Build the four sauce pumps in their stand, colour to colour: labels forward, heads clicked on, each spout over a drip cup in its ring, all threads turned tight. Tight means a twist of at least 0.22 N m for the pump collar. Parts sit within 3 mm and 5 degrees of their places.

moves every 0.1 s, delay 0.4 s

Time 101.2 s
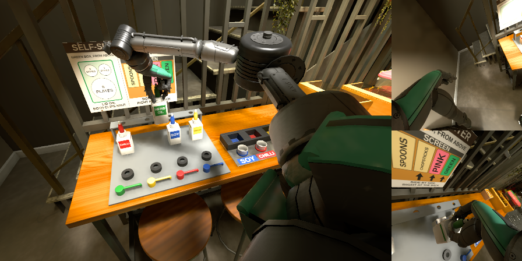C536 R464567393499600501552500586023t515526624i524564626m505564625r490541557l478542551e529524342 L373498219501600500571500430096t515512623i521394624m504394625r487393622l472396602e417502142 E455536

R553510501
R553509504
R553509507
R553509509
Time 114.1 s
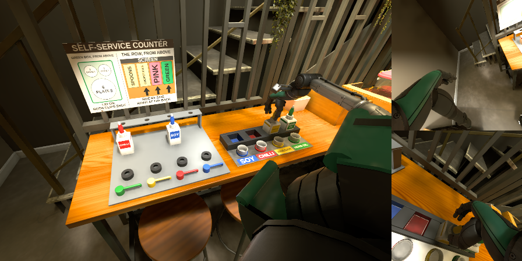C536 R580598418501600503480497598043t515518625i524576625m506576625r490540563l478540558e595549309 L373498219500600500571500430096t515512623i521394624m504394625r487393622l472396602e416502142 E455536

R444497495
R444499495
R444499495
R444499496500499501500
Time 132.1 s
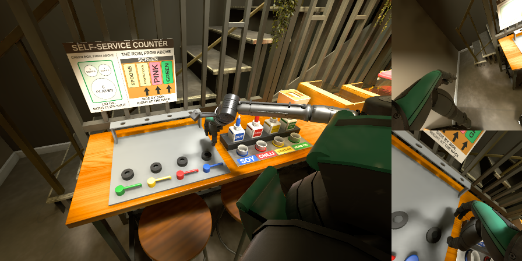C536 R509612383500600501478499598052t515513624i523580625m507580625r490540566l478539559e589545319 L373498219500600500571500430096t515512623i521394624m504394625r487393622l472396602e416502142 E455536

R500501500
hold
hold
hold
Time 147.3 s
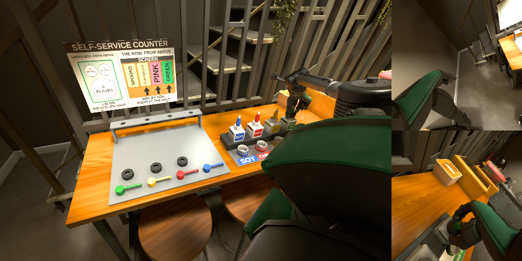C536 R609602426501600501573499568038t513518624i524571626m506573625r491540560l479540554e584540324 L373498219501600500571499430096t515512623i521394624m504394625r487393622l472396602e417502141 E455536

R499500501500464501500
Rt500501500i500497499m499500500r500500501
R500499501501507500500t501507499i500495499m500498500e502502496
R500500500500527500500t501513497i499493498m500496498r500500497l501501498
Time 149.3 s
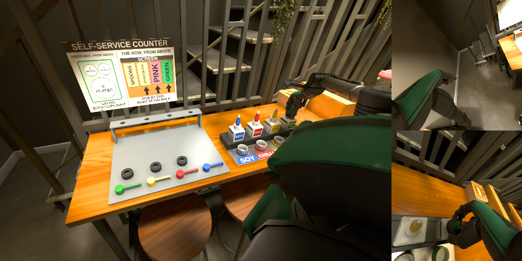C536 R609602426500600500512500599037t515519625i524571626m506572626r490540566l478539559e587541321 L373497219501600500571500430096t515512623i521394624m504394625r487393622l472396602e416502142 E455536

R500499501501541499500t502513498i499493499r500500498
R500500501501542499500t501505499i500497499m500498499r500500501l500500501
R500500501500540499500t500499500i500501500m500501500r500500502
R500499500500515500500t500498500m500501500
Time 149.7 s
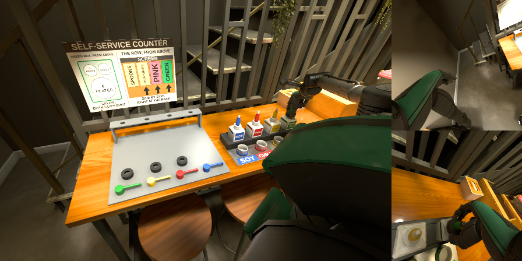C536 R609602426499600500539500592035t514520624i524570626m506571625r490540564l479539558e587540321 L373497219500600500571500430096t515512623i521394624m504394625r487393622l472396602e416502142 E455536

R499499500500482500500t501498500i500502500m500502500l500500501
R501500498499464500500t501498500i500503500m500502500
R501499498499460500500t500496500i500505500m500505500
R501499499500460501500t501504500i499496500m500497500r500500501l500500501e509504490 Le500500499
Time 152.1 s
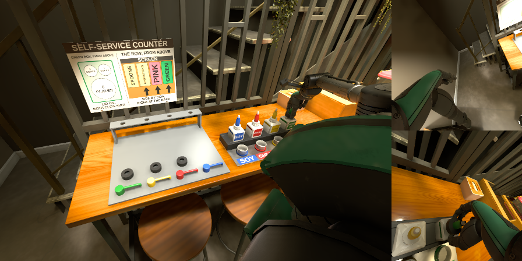C536 R609602426500600500525500597038t514518625i524571626m506572625r490540566l478539559e587540321 L373498219500600500571500430096t515512623i521394624m504394625r487393622l472396602e416502142 E455536

R501499500501539500500t502514497i499491498m500496498r500500497l501500497
R500499501501541499500t502515497m500494498r500500498l501500498
R500500501500542499500t501505499i500497499m500498499r499500500l500500499
R499500501501540499500t500498500i500501500m500501500r500500502l499500502
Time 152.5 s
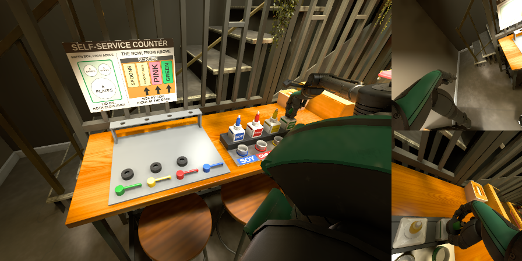C536 R609602426500600500526500597036t514518625i524570626m506570626r490540566l478539559e587540321 L373498219501600500571500430096t515512623i521394624m504394625r487393622l472396602e416502142 E455536

R499500500500515499500t500498500i500502500m500502500
R500499500499482499500t501497500i500503500m500502500
R501499499499463500500t501497500i500503500m500503500
R501499499500459501500t501495500i500505500m500505500
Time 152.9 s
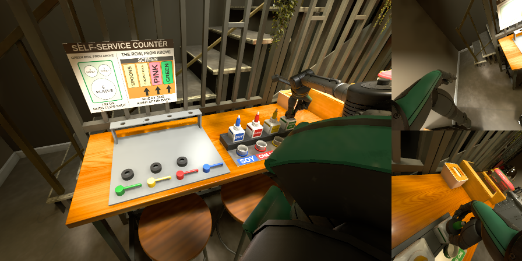C536 R609603426499600501576500565036t513519624i524570626m506570625r490540564l479539558e583540324 L373498219500600500571500430096t515512623i521394624m504394625r487393622l472396602e416502142 E455536

R501500499500460501500t501505500i499496500m500497500l501500500
R500500500500463500500t501507500i499494500m500495500
R499500501500465500500
Rt500501500i500500499m500495500
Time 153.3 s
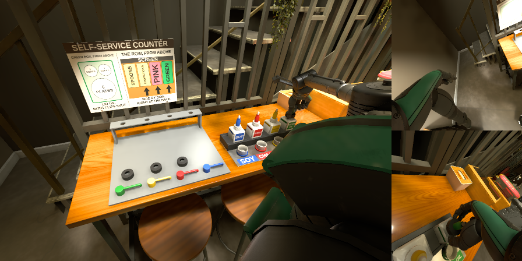C536 R608602427500600500550500587044t514515624i524574626m507574625r490540566l478539559e586540322 L373498219500600500571500430096t515512623i521394624m504394625r487393622l472396602e416502142 E455536

R500500500501507500500t501504499i500496499m500499499
R500500499500527500500t501510499i500494499m500497499r500500498l500500499
R500499499501536500500t502516497i499492499m500495498r500500497l500500497
R500499501501540499500t502516497i499492498m499494498l501500497
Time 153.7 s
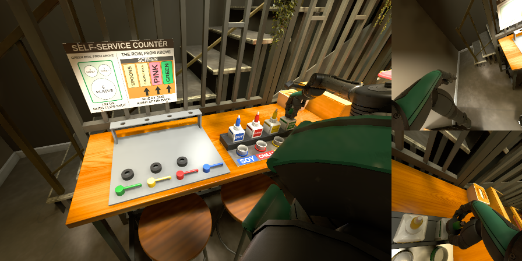C536 R609602426500600500508500600037t515518625i524571626m506569626r490540566l479539559e585541323 L373498219501600500571500430096t515512623i521394624m504394625r487393622l472396602e416502142 E455536

R500499501501542499500t502509499i499495499m500496499r500500499l501500499
R499499501500543499500t500501500i500499500m500499500r500500502l500500502
R500499501500530499500t500498500i500501500m500501500
R500500501500498499500t501498500i500502500m500502500
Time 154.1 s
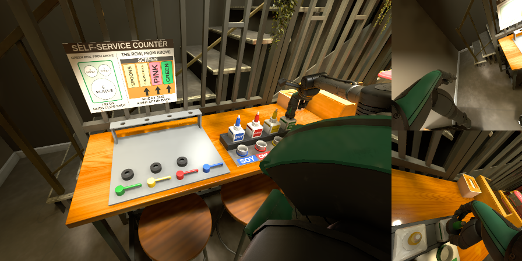C536 R609603426500600501552500585034t514520624i524570626m506570625r490540563l479539557e586540322 L373498219500600500571500430096t515512623i521394624m504394625r487393622l472396602e416502142 E455536

R500500499500471500500t501498500i500502500m500502500
R501499498500460501500t501497500i500503500m500503500e521501481 Le500500500
R501499499500459501500t500496500i500506500m500506500
R499500500500461500500t501507500i500493500m500495500r500500501l500500501
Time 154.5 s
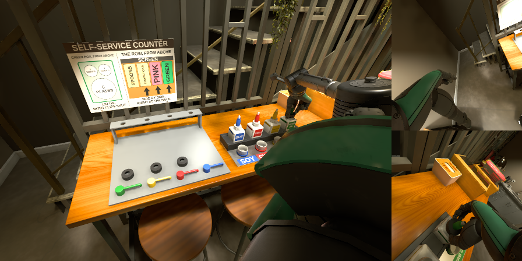C536 R609603426500600501581499559038t513518624i524571626m506571625r490540565l479539559e581540327 L373498219501600500571500430096t515512623i521394624m504394625r487393622l472396602e417502142 E455536

R500501500499464500500t501507500i500493500m500495500
R499500501500468501500t501507500m500494500
R499498501501479500500t500503499i499496499m500498499
Rt500509498i499494498m500497498r500500499l501500499
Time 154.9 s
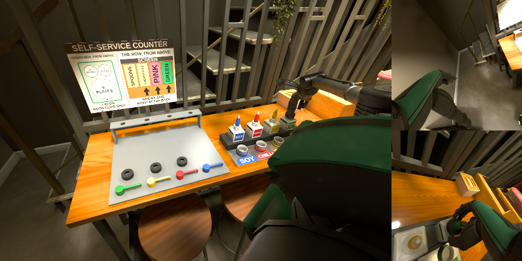C536 R608603427500600500531500595043t514516625i524574626m506575626r490540565l478539559e587541321 L373498219500600500571500430096t515512623i521394624m504394625r487393622l472396602e416502142 E455536

Rt501515497i499492498m500494498r500500497l501500497
Rt501517497i499492498m500494498
Rr500500497l501500497
Rr500500497l500500498
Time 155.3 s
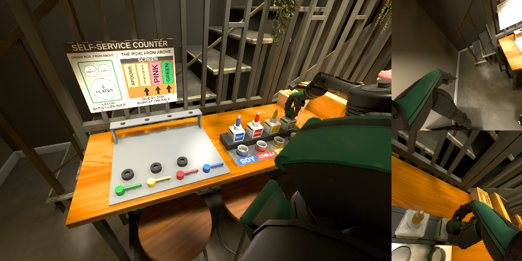C536 R609602426500600501500499600036t515519624i524570626m506570625r490540566l479539559e584541323 L373498219501600500571500430096t515512623i521394624m504394625r487393622l472396602e416502142 E455536

R500500500500507500500t500515497r500500497l500500498
R500501500499521500500r500500497l500500498
R500500500500531500500
R500499500501537499500t502515497m500493498r500501497l500501498
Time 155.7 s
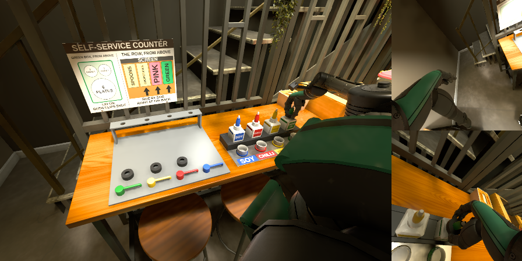C536 R609602426500600501500499600034t515520624i524569626m506570625r490540563l479539556e584541324 L373498219500600500571500430096t515512623i521394624m504394625r487393622l472396602e416502142 E455536

R500499500501540499500
R500499501501541499500t502509499i499495499m500496499r500500499l500500499
R500499501500542500500t500502500i500499500m500499500r500499501l500499501
R500500500500530500500t500499500i500501500m500501500
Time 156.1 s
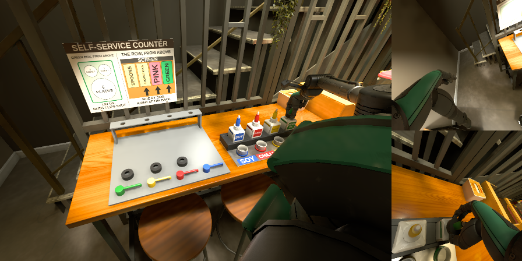C536 R609603426500600500532500595034t513521624i524569626m506571625r491540559l479540554e587541321 L373498219500600500571500430096t515512623i521394624m504394625r487393622l472396602e416502142 E455536

R499500500500498500500t500499500i500502500m500502500r500500501
R500499499499471500500t501498500i500502500m500502500
R501499498499461500500t501498500i500503500m500503500
R501500499500459500500t501496500i500507500m500505500r500500502l500500502e513503487
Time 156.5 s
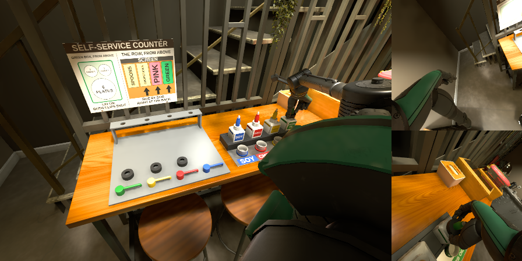C536 R609603426500600501581500558037t512519624i525570626m507571626r491540559l478539553e581540327 L373498219500600500571500430096t515512623i521394624m504394625r487393622l472396602e416502142 E455536

R500500500500461501500t502507500i499493500m500495500r499500507l500500506
R499501500500464501500t502507500i499493500m500495500
R499499501500470501500m500494500
R500499501500493500500m500498499
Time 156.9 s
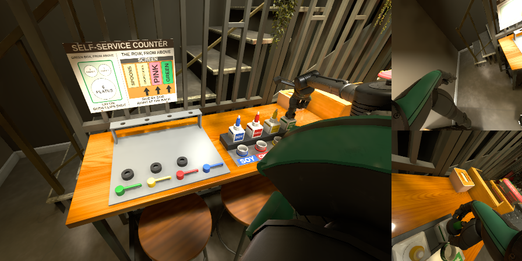C536 R609602426500600500551500586041t513517624i525573626m507574626r491540559l478539554e585540323 L373498219500600500571500430096t515512623i521394624m504394625r487393622l472396602e416502142 E455536

R500500500501518500500t500509498i499494498m500497498r500501499l501500499
R499500499501533500500t501515497i499492498m500494498r500500497l501500497
R500499500501539499500t502517497i499491498m500493498
R500499501501541499500t502513497i499492498m500494498r500500498
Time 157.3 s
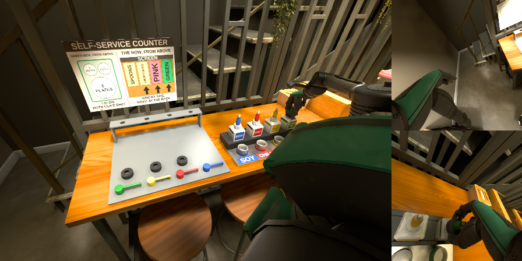C536 R609602426500600500507500600036t515519625i524570626m506571626r490540566l478539560e586540322 L373497219501600500571500430096t515512623i521394624m504394625r487393622l472396602e417501142 E455536

R500499501500542499500t501505499i499497499m500498499r500501500l500500501
R500500501500540499500t500499500i500501500m500501500r500500502
R500500500500515499500t500499500r500500502
R500499500500482500500t501498500i500502500m500502500l500500501
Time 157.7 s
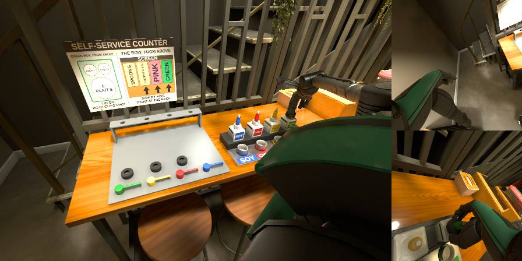C536 R609602426500600501553499585034t514521624i524570626m507571625r490540563l479539557e587539321 L373497219500600500571500430096t515512623i521394624m504394625r487393622l472396602e417502142 E455536

R501499499499463500500t501498500i500503500m500502500
R501499498499458500500t500496500i500505500m500505500
R500500499499459501500t501505500i500495500m500496500r500500501l501500501
R499500500500462501500
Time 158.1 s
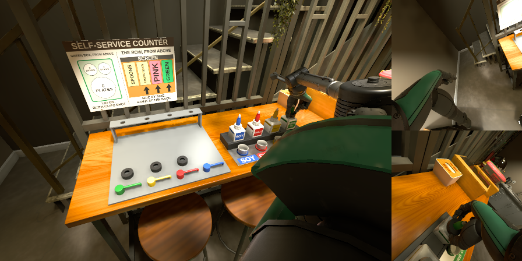C536 R609602426501600501578499563038t513519624i524571626m507573625r490540565l479539558e581540326 L373497219501600500571500430096t515512623i521394624m504394625r487393622l472396602e417501142 E455536

R499501501500464501500
R500500501500483500500t500502500i499497499m499500500
R500499500501510500500t500508499i499495499m500498499r500500499l500500499
R500500499501529500500t501514497i499493498m500495498r500500497l500500497e508499491 Le500500499
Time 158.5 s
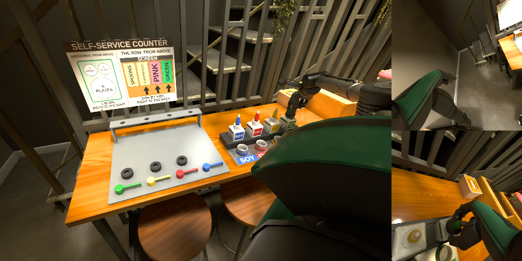C536 R609602426500600500530500595038t514519624i524572626m507573625r490540565l479539559e587539321 L373497219500600500571500430096t515512623i521394624m504394625r487393622l472396602e416502142 E455536

R500499500501537500500t502516497i499492498m500494498
R500499501501540499500m500493498r500500497l501500497
R500500501500542499500t502508499i499495499m500496499r500500499l501500500
R499500501500542499500t500501500i500499500m500499500r500500501l500500501
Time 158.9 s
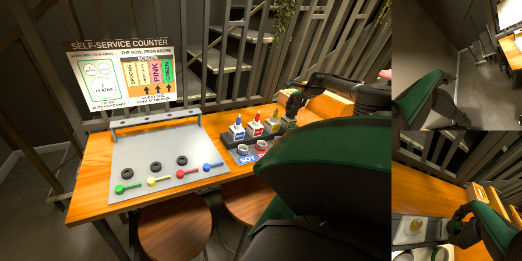C536 R609602426500600500521500598036t514520624i524570626m506572625r490540565l479539559e586539321 L373497219501600500571500430096t515512623i521394624m504394625r487393622l472396602e417502142 E455536

R500500500500527499500t500499500i500501500m500501500r500500502
R500500500500495500500t500499500i500502500m500502500l500500501
R501500499500469500500t501498500i500503500m500503500
R501499498500459500500t501497500i500503500m500503500
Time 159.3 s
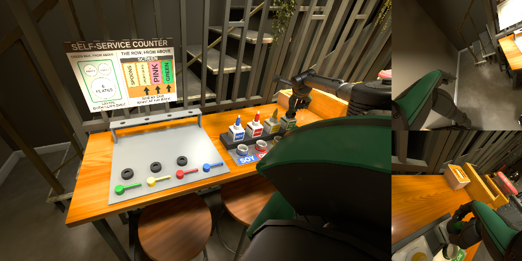C536 R609602426500600501572500570035t513520624i524570626m507572625r490540562l479539556e584540323 L373497219500600500571500430096t515512623i521394624m504394625r487393622l472396602e417502142 E455536

R500499499499458501500t502503500i499500500m500499500r500500502l500500502
R500500500499460501500t502506500i499493500m500495500
R499500501500463501500t501506500
R499500501501474500500t500501500i500499499m500495500
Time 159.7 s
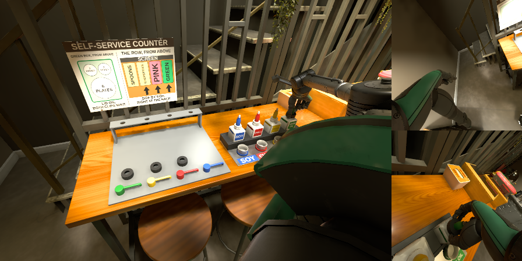C536 R609602426501600501561499579040t513518624i524572626m507574625r490540564l479539558e585540323 L373498219501600500571500430096t515512623i521394624m504394625r487393622l472396602e417502142 E455536

R499500500500499500500t500506499i500496499m500499499
R500500500500522500500t500513498i499494499m500497499r500501498l500500498
R500499500501534500500t501517496i499492498m499495498r500500497l501500497
R501499500501539499500t503516497m499493498r500500497
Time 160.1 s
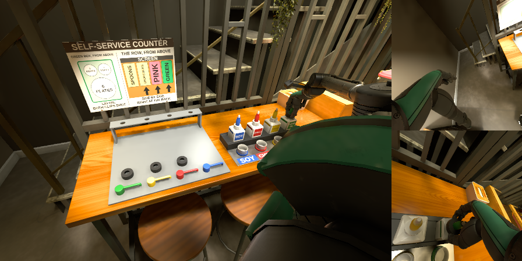C536 R609602426500600500511500599036t515519625i524570626m507571626r490540566l479539560e586540322 L373497219501600500571500430096t515512623i521394624m504394625r487393622l472396602e417502142 E455536

R500500501501542499500t502512498i499493498m500494498
R500500501501543500500t501503500i500498500m500498500r500500501l500500501
R500499501501537500500t500499500i500501500m500501500
R500499500500508499500t500498500m500502500
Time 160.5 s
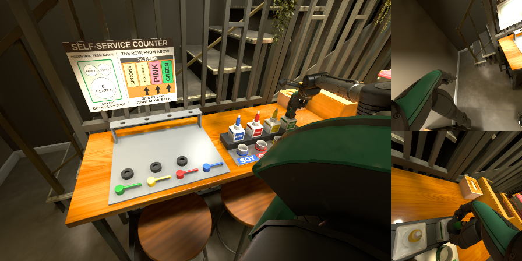C536 R609602426500600500541500591034t514521624i524570626m506572625r490540564l479539557e587539321 L373497219500600500571500430096t515512623i521394624m504394625r487393622l472396602e416502142 E455536

R500500500499477500500t500498500i500502500m500502500l500500501
R501500499499461501500t500498500i500503500m500503500e520498482 Le500500499
R501499498500458501500t500495500i500507500m500505500r500500501
R500500499500459501500t501502500i500494500m500494500r500500502l500500501
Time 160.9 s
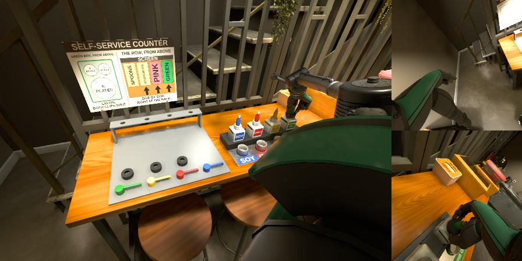C536 R609602426500600501582499558037t513519625i524571626m506573626r490540564l479539558e581540326 L373498219501600500571500430096t515512623i521394624m504394625r487393622l472396602e417502142 E455536

R500501500500462500500t502502500i500494500m500494500
R499500502500466500500t501502500i500493500
R500499501500488500500i499500500m500494500
R500499500501514500500
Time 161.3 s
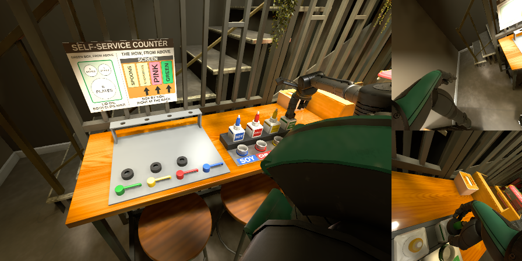C536 R609602426500600500540500592045t514516625i524576626m506577626r490540565l479539558e586540322 L373498219500600500571500430096t515512623i521394624m504394625r487393622l472396602e416502142 E455536

R500499499501530500500i500498499m500499499
R500498499501537500500t502508499i500494499m500498498r500500499
R500499500501540500500t502514498i500492499m500495498r500500497l500500497
R499500501500542499500t501507499i499497499m500497499r500500499l500500499
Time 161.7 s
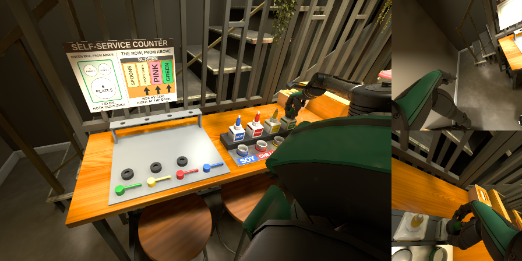C536 R609603426500600500517500599038t514517625i524570626m506569626r490540566l478539559e587540321 L373498219501600500571500430096t515512623i521394624m504394625r487393622l472396602e417502142 E455536

R499500502500542499500t500498500i499501500m500500501r500500501l500500501
Rt500497500i499502500m500501501
R500499500500491500500t500497500i500503500m500502500
R500500498499467500500t500497500i500503500m500503500
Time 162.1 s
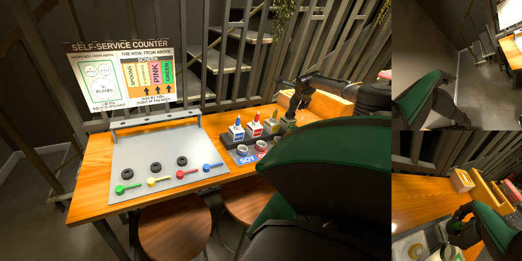C536 R609603426500600501561499579035t514518624i524569626m507569625r490540564l478539558e586539322 L373498219500600500571500430096t515512623i521394624m504394625r487393622l472396602e416502142 E455536

R501499498499459500500t500497500i500504500m500503500
R500500499499458501500t501504500i500497500m500497499e511502489 Le500500499
R500500500500461501500t502508500i500494500m500493499
R499500501500465501500
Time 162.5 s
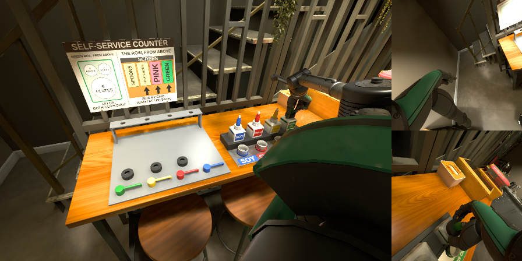C536 R609603426500600501571499570041t514515624i523571626m507571626r490540566l478539559e582540325 L373498219501600500571499430096t515512623i521394624m504394625r487393622l472396602e417502141 E455536

R499500501500475500500t501502500i500500499m500495500
R499500500501499500500t500505499i500496499m500499499
R500500500501521500500t500511498i500493498m500497498r500501498l501500498
R500499500500533500500t501517497i499491499m499495498r500500497
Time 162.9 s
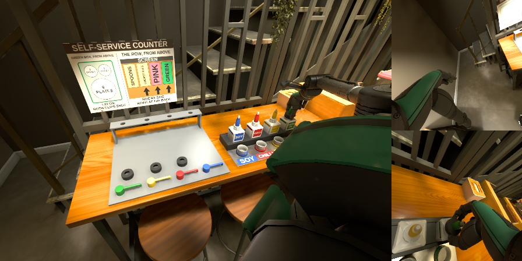C536 R609603426500600500515500599036t515518625i524570626m507568625r490540566l478539559e586541322 L373498219500600500571500430096t515512623i521394624m504394625r487393622l472396602e416502142 E455536

R500499500501538500500i499492498m499493498l501500497
R500499501501541499500t502512498i499493498m500494498r500500498
R500499501501542499500t501504499i500497499m500498499r500501500l500500501
R499499501500539499500t500499500i500501500m500501500r500500502
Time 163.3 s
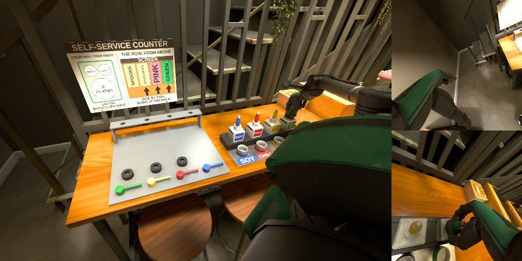C536 R609603426499600500534500594034t514519624i524569625m507568625r490540564l479539558e587540321 L373498219500600500571500430096t515512623i521394624m504394625r487393622l472396602e416502142 E455536

R500499500500512499500t500499500i500502500m500502500r500500502
R500499500500479499500t501498500i500502500m500502500
R501500499499462500500t501498500i500503500m500503500
R501500499499459501500t501495500i500506500m500506500
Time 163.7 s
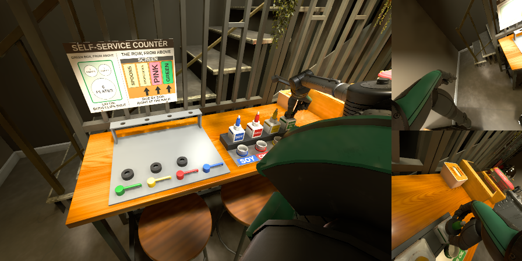C536 R609603426500600501576500565035t513518624i524569625m506568625r491541563l479539557e583540324 L373498219500600500571500430096t515512623i521394624m504394625r487393622l472396602e416502142 E455536

R500500499500460501500t501506500i499495500m500496500r499500501l500500501
R500499500500463501500t501507500i499495500m500495500
R499500501500465500500r500500501
R499499502501475500500t500502500m500499500
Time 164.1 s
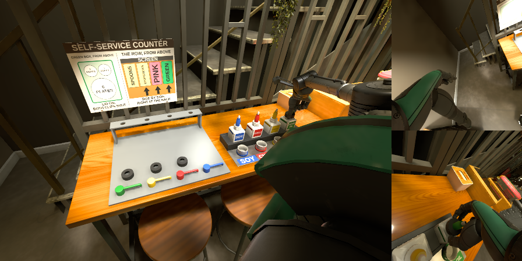C536 R609603426500600500555500584041t514516624i524572625m506571625r491540565l479539558e585540323 L373498219501600500571500430096t515512623i521394624m504394625r487393622l472396602e416502142 E455536

R499498501501488500500t500508499i500495499m500498499r500500499l500500499
Rt501514498i500493498m500495498r500500497l500500497
Rt501516497i499492498m500494498l501500497
Rt501516497i499491498m500493498r500500497
